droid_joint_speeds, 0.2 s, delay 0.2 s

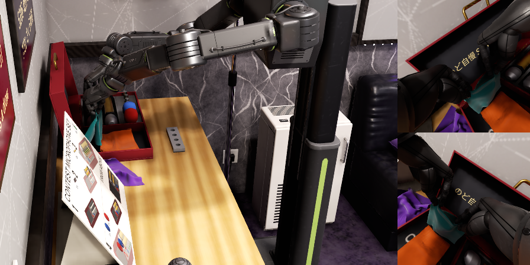R joints 38 31 -38 84 47 -58 20, 611 -152 164, -3 27 -96, 97 23 3, 0, tips 11 35 104, 22 41 105, 7 48 104, -8 36 47, -18 35 42. L joints 84 7 -116 68 55 -33 83, 616 -72 162, -3 -26 -97, -98 20 -2, 0, tips 13 -34 104, 22 -43 106, 5 -45 104, -9 -36 47, -18 -35 43. Torso joints 845. Base. Camera 612 1489 911, -18 -86 -47, -98 19 3

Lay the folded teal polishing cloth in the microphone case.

[-0.16, 0.03, -0.01, 0.06, -0.07, 0.12, 0.02, 1.00, 0.000, 0.000, 0.000, 0.000, 0.000, 0.000, 0.000, 0.000, 0.000, 0.000, 0.000, 0.000, 0.000, 0.000, 0.000, -0.14, 0.03, 0.03, 0.07, -0.30, -0.03, 0.20, 1.00, 0.000, 0.000, 0.000, 0.000, 0.000, 0.000, 0.000, 0.000, 0.000, 0.000, 0.000, 0.000, 0.000, 0.000, 0.000, 0.000, 0.000, 0.000, 0.00]
